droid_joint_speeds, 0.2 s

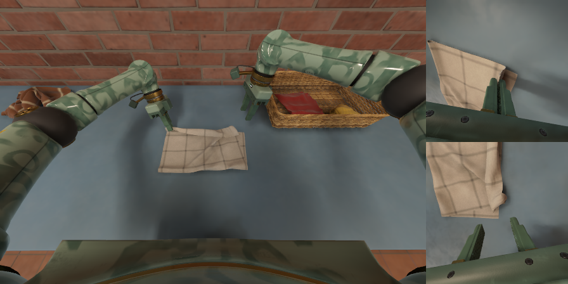R joints 98 28 -93 78 130 -99 -21, 557 -125 113, -11 17 -98, 98 19 -7, 47. L joints 80 27 -76 59 135 -116 -22, 548 181 35, -35 -27 -90, 94 -7 -34, 3. Torso joints 273. Base. Head 0 56. Camera 164 0 496, 56 0 -83, 0 -100 0

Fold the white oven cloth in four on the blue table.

[-0.09, -0.08, -0.07, 0.12, -0.21, 0.21, 0.29, 0.60, 0.00, 0.00, 0.00, 0.00, 0.00, 0.00, 0.00, 1.00, 0.000, 0.000, 0.000, 0.00, 0.00, 0.00]
